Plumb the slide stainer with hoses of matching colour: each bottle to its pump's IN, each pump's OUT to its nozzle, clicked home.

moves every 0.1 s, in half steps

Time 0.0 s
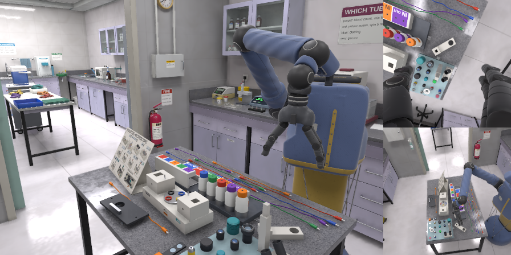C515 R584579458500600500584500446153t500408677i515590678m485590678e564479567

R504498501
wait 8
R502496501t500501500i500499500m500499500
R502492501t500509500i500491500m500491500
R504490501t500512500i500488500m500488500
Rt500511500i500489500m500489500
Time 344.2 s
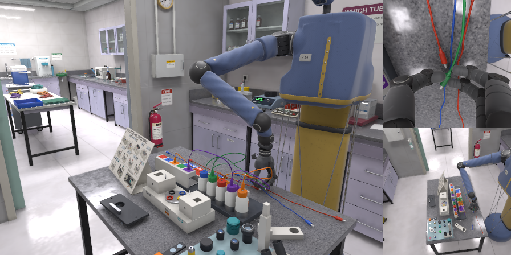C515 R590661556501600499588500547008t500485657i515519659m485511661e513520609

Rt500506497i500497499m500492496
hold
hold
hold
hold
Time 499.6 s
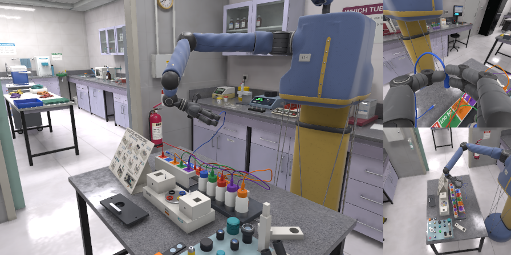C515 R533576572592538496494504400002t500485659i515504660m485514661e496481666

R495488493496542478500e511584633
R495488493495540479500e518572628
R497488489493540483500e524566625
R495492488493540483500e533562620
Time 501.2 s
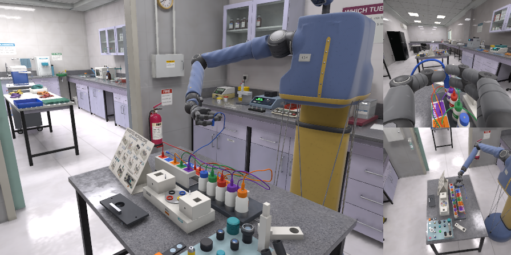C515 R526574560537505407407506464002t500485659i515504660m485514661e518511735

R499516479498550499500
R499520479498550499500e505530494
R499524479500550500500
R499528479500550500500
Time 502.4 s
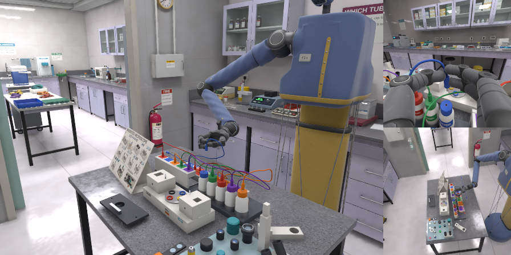C515 R516604546445504417417507555002t500485659i515504660m485514661e527558711

R485572486499492497500e503512486
R490556488501486498500e495494497
R494540490500486500500e494492499
R496526494500488500500
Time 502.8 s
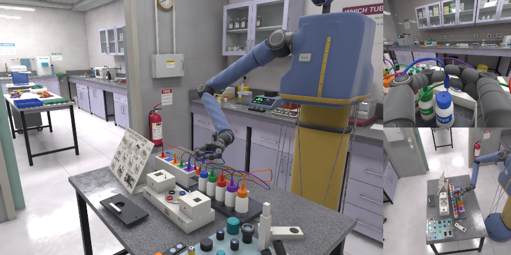C515 R513617544452504412413508548002t500485659i515504660m485514661e527560709

R500518496503488499500t500506497m500493497
R501508498i500496497m500494497
Rt500504498i500497498m500495498
R504498500
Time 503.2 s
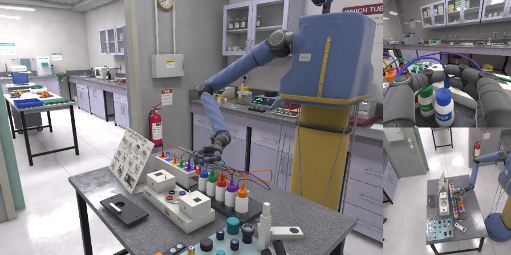C515 R512620543457505410410508544002t500485659i515504660m485514661e526558709

hold
hold
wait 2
R508498497
R514502494497500501500
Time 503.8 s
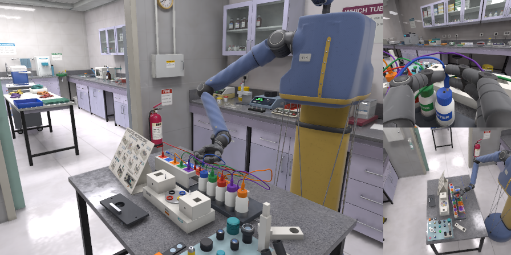C515 R513620543457505410410508544002t500485659i515504660m485514661e526558709

R515504492
R510504494
R505502496500500500500
R502502496
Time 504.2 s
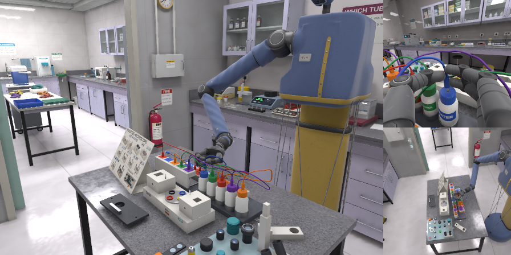C515 R514622541457504410410508543002t500485659i515504660m485514661e527561708

R500500496
R500500496
R502502496
hold
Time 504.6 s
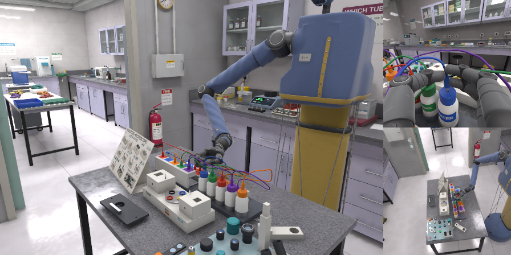C515 R514622540457504410410508543002t500485659i515504660m485514661e528561707

R501502498
R501502498
hold
hold
R503496499
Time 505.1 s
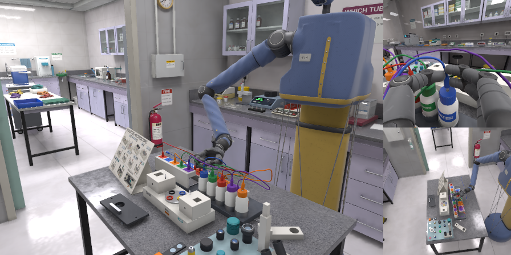C515 R514623540457504410410508543002t500485659i515504660m485514661e528562706

hold
hold
R503498499
R501500498
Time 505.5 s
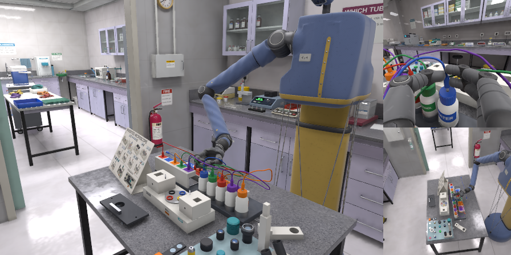C515 R513623540457504410410508543002t500485659i515504660m485514661e528562706

R502500496
R504500497
hold
R503500499t500506497i500496498m500494497
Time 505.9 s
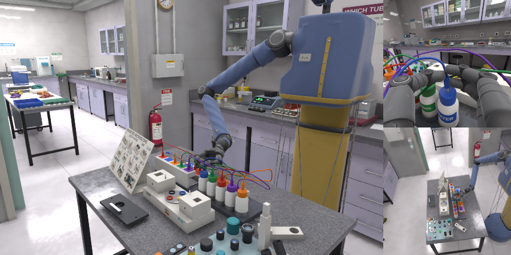C515 R513623540457504410410508543002t500485659i515504660m485514661e528562706

Rm500493497
Rt500507496i500495497
Rt500509495i500493496m500491496
R503502504t500513493i500490494m500488494
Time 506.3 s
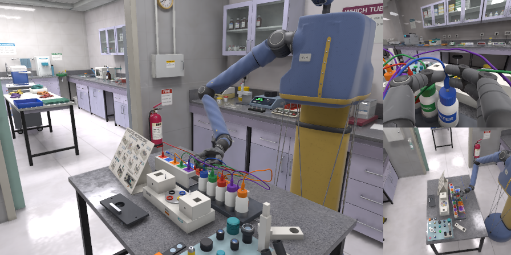C515 R513623540457504410410508543002t500485659i515504660m485514661e528562706

R503504508t500513492i500490493
R502506510t500513492m500487493
R503508508t500513492
R502508505i500490494
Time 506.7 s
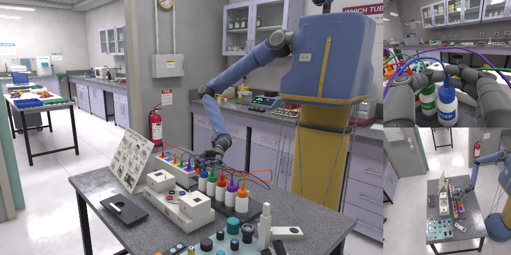C515 R513624541457504410410509543000t500486658i515503660m485513661e528562707

hold
Rt500511494i500492495m500490494
Rt500509496i500494497m500492496
R503504504t500506497i500496498m500494497
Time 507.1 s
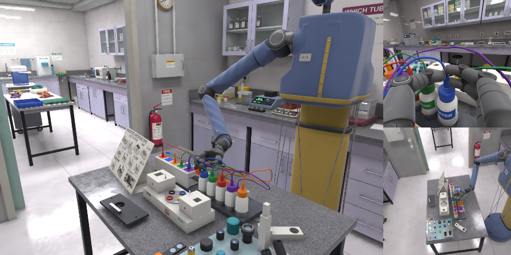C515 R513625541457504410410509543000t500486658i515503660m485513661e528562707

R503510504t500504498i500497498m500496497
R501516503e498502495
R501522503
R501526503
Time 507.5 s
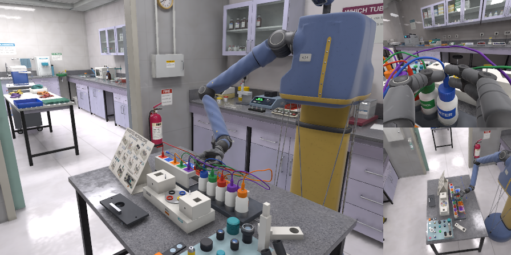C515 R513626541457503410410509543002t500484659i515504660m485513661e528563706

R503524504
hold
R504518506
R504516506
R504506506
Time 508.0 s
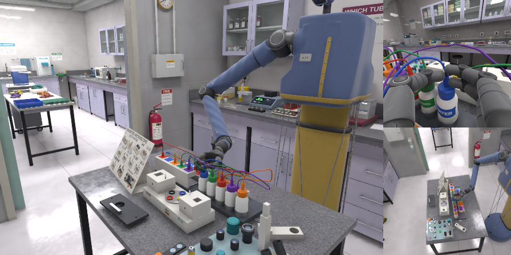C515 R513626541457504410410509543002t500484659i515504660m485513661e528563705

R504496506
R504494505i500497498m500496498
hold
hold
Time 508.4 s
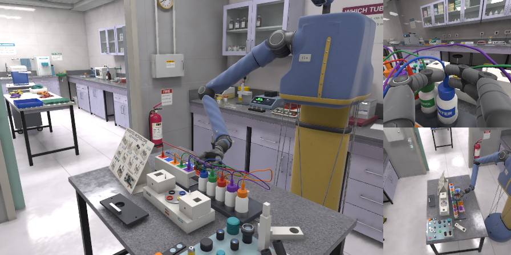C515 R513626541457504410410509543002t500484659i515504660m485513660e528563706

R504496502t500505498
R503496499t500503498i500501499m500498499
Rt500499499i500508500m500502499
R503496499t500497499i500512499m500504499
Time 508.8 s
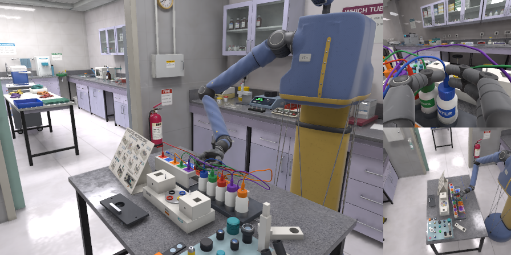C515 R513626541457504410410509543004t500484659i515507660m485514661e528563706

Rt500497499i500512499m500504499
R502494501t500497500i500508500
R504494505t500499500
R507494508
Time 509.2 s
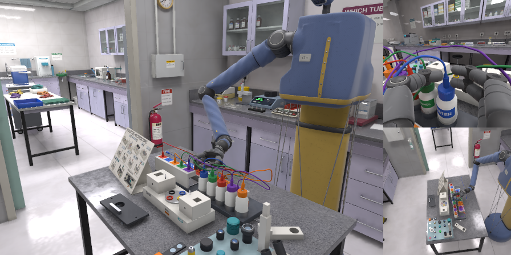C515 R513625541457504410410508543015t500481658i515518660m485518660e528562707

R511494514i500500501
R513492522t500496500i500504500m500504500
R517492542t500493500i500507500m500507500e499482529
R522490563500502500500i500506500e501476541
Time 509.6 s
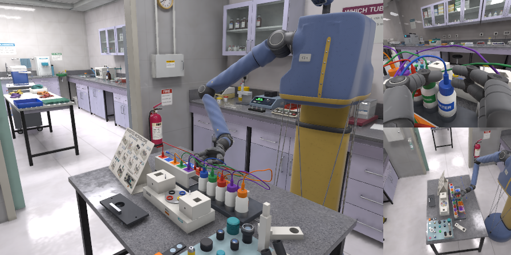C515 R516624547457504410410508543020t500478658i515521660m485521660e528560711

R528486582500506500500e507474553
R535484594499506502500e512474560
R540482599499506502500e513472563
R544480599e513468563
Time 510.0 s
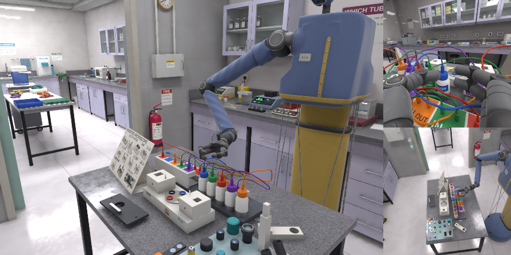C515 R522622566453505412412508547028t500474658i515524660m485525660e530554723

R550480595499494502500e508454564
R554480588499482502500e499434564
R552480574498468504500
R551482559498458504500
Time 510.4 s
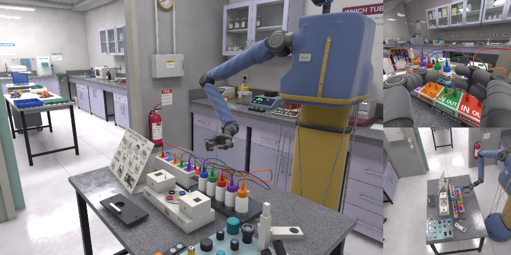C515 R533618585464504407407507536028t500474658i515524660m485525660e530541737

R547486544499452502500
R544490529499450502500
R537494516499450502500
R531496509500450500500
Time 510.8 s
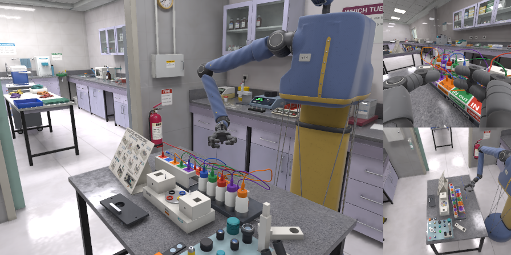C515 R543616592497504400400506503028t500474658i515524660m485525660e528526743

R529496501502448501500
R524498497501448503500
R522500493505450503500
R518502491512452506500
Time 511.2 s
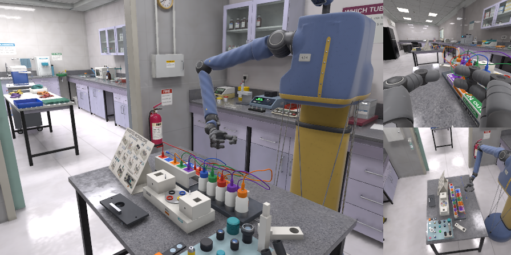C515 R549616592532505406405505468028t500474658i515524660m485525660e525520742

R513500488520456510500
R511498488524458514500e472462475
R509500487527460518500e470466467
R510500485529460522500
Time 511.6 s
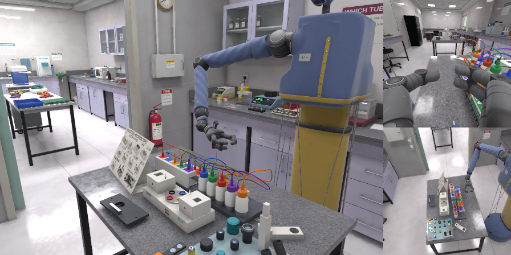C515 R552617591557522421418504443028t500474658i515524660m485525660e520513737

R508500484528462523500
R507500486527462527500
R507500486524462528500
R505502485523462530500
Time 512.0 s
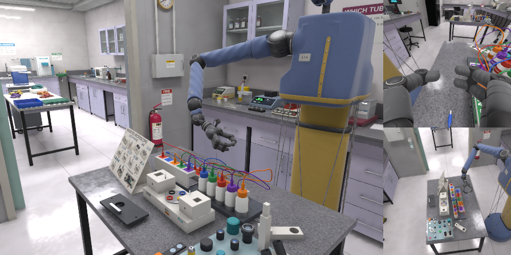C515 R554619588569546444435503424028t500474658i515524660m485525660e513511727

R505504485522462531500
R505504485521462533500
R505504485519462534500
R503504486517462538500e465488401
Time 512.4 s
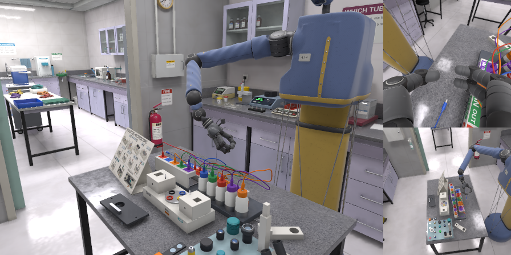C515 R555621586567568470457502410028t500474658i515524660m485525660e506510710

R502504487514462539500e468482400
R503506486511462539500
R504508488509460540500
R503508490507460539500
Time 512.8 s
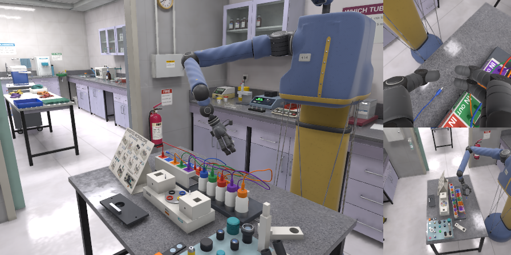C515 R555624585551586491483500401028t500474658i515524660m485525660e501507691

R500508491504460540500
R500510491500458540500
R501512494498458539500e492490428
R500514496493456539500
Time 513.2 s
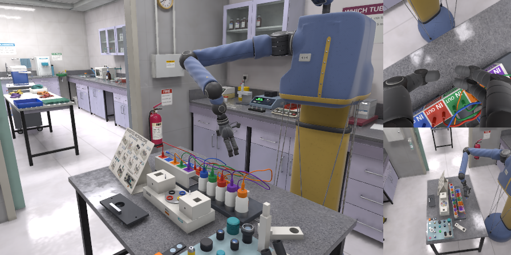C515 R554627584525597503513500401028t500474658i515524660m485525660e498506675

R497516496490454537500
R495520502490452533500
R491524504491444522500
R487528509494436512500e501502503
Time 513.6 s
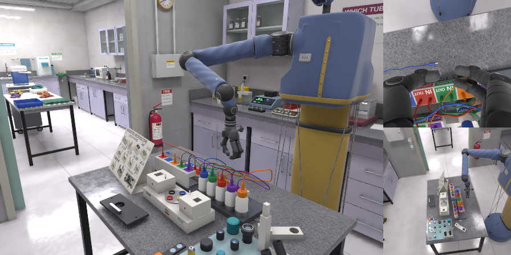C515 R552632584503600500549499413028t500474658i515524660m485525660e498507669

R480532512497434505500
R478532516498432504500
R480534521499432502500
R478536525499432502500
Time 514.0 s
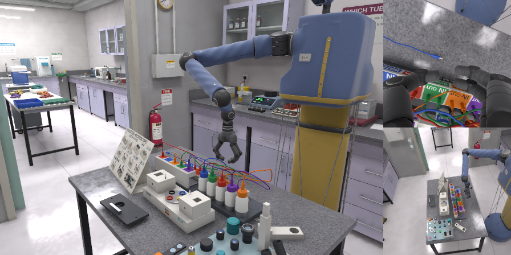C515 R547640587500600500585500448028t500474658i515524660m485525660e498508672

R476536530500432500500e502502530
R476536533500432500500e502498532
R477538536499434502500e503502533
R479538537499436502500e503502533
